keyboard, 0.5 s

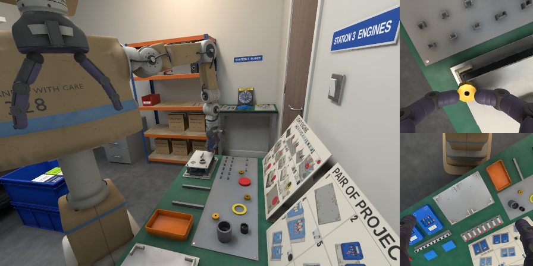R -227 59 319, 0 100 0, 75 0 66, 126, tips 0 -74 146, 0 74 147. L 44 441 915, 0 100 0, -59 0 -80, 17, tips 0 17 131, 0 -16 131. Base. Camera 1287, -2 34 94, 100 7 0

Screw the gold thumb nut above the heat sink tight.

L> q22 z4 thumb 0 18 9 index 0 -25 14
